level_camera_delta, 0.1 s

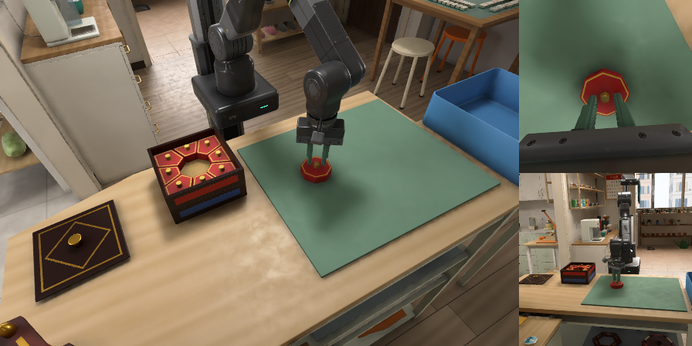R 121 559 579, 0 100 0, -99 0 16, 26. Base. Camera 616, -4 72 69, 100 6 0

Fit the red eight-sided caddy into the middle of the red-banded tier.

R500511500500500500501 B500500500
